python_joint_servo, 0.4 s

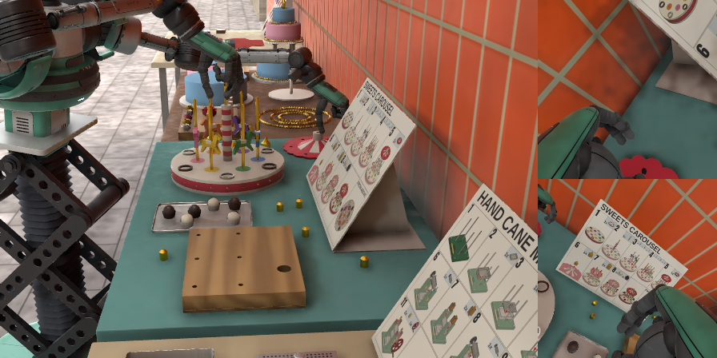R joints 120 49 -98 118 76 -72 61, 489 -97 249, 0 0 -100, 98 19 0, 21, tips 13 20 124, 21 55 126, 7 57 125, -10 40 66, -22 39 59. L joints 68 40 -53 59 62 -56 1, 688 319 50, 0 0 -100, -98 18 0, 46, tips 15 -16 124, 24 -77 126, 7 -77 125, -10 -40 66, -22 -39 60. Torso joints 256. Base. Camera 858 -1389 573, -19 91 -37, 98 20 -1
right.servo_j([2.096, 0.863, -1.707, 2.056, 1.331, -1.261, 1.070])
right.gripper.move(0.021)
right.move_thumb(0.013, 0.020, 0.124)
right.move_index(0.021, 0.055, 0.126)
right.move_middle(0.007, 0.057, 0.125)
right.move_ring(-0.010, 0.040, 0.066)
right.move_little(-0.022, 0.039, 0.059)
left.servo_j([1.180, 0.696, -0.924, 1.030, 1.074, -0.976, 0.022])
left.gripper.move(0.046)
left.move_thumb(0.015, -0.016, 0.124)
left.move_index(0.024, -0.077, 0.126)
left.move_middle(0.007, -0.077, 0.125)
left.move_ring(-0.010, -0.040, 0.066)
left.move_little(-0.022, -0.039, 0.060)
torso.move(0.256)
base.move(0.000, 0.000, 0.000)

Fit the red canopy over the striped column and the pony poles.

right.servo_j([2.095, 0.859, -1.707, 2.055, 1.329, -1.261, 1.073])
right.move_little(-0.021, 0.039, 0.059)
left.servo_j([1.170, 0.718, -0.914, 1.043, 1.099, -0.977, -0.013])
left.move_little(-0.021, -0.039, 0.060)
